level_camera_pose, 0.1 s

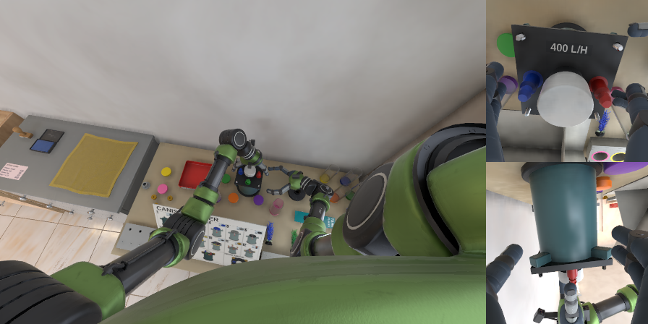R 130 881 355, -97 23 9, -10 0 -100, 96, tips 0 -58 145, 12 55 147, -12 56 146. L 32 811 373, 0 100 -1, 98 0 -19, 126, tips 0 75 146, 12 -74 147, -12 -74 146. Base. Head -14 63. Camera 984, 0 89 45, 100 0 0
R532720339403523509490500400096t500500500i500500500m500500500 L508703343500600499598500481126t500500500i500500500m500500500 B500500500 E500500

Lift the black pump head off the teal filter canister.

R532720339403523509490500400075t500512500i500488500m500488500 L508709343500600500598500481126t500499500
